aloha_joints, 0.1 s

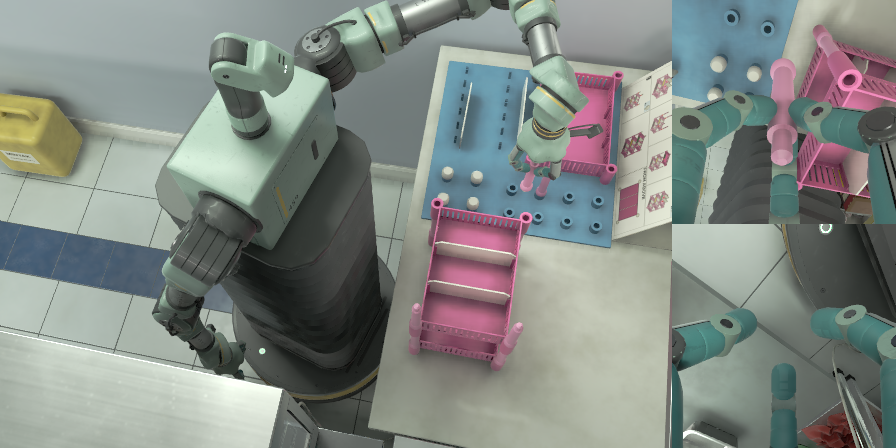R joints -26 11 -9 38 -140 17 118, -71 -290 479, -3 7 -100, 89 46 0, 40, tips 0 -28 147, 24 14 147, -24 14 147. L joints 107 49 -98 107 -114 111 -7, 470 258 1173, 0 0 -100, 89 -46 0, 11, tips 0 12 144, 12 -7 145, -12 -7 144. Torso joints 503. Base. Camera 525 -447 2428, -25 31 -92, 88 47 -8
[1.862, 0.862, -1.711, 1.867, -1.997, 1.937, -0.114, 0.07, 0.000, 0.012, 0.144, 0.012, -0.007, 0.145, -0.012, -0.007, 0.144, -0.454, 0.194, -0.151, 0.658, -2.452, 0.304, 2.059, 0.28, 0.000, -0.028, 0.147, 0.024, 0.014, 0.147, -0.024, 0.014, 0.147, 0.503, 0.000, 0.000, 0.000]

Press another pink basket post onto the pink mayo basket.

[1.903, 0.718, -1.682, 1.763, -1.962, 1.987, -0.094, 0.18, 0.000, -0.014, 0.126, -0.022, 0.012, 0.114, 0.021, 0.012, 0.115, -0.454, 0.194, -0.150, 0.659, -2.452, 0.304, 2.059, 0.28, 0.000, -0.028, 0.147, 0.024, 0.014, 0.147, -0.024, 0.014, 0.147, 0.503, 0.000, 0.000, 0.000]
